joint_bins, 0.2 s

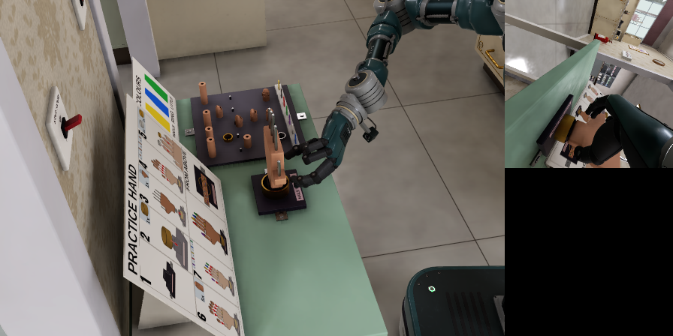R joints 56 50 -80 125 7 -28 -17, 517 21 61, 92 18 -36, -19 98 1, 62, tips 15 8 125, 23 85 125, 7 85 126, -10 41 65, -22 39 58. Torso joints 598. Base. Camera 527 902 905, 6 -72 -69, -100 -3 -6

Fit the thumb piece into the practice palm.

133 130 122 130 123 127 136 164 128 128 128 128 128 128 128 128 128 128 127 129 128 128 129 127 128 128 128
